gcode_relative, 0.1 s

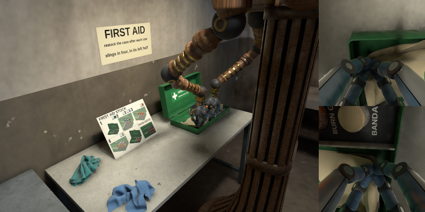R 422 -412 865, 12 6 -99, -63 77 -3, 1, tips 0 -9 179, 13 3 179, 2 11 178, -11 -2 177. L 440 -241 865, 10 -8 -99, 78 63 3, 0, tips 0 6 179, 10 -2 180, 2 -12 177, -12 0 178. Base. Camera -231 1122 1678, 56 -73 -40, -81 -59 -5

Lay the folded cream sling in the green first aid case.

T1 G91 G1 X-0.7 Y-0.3 Z-0.2 A0.1 B0.2 C0.0 S0.0
T2 G91 G1 X-0.4 Y0.0 Z-0.3 A0.0 B0.3 C0.0 S0.0
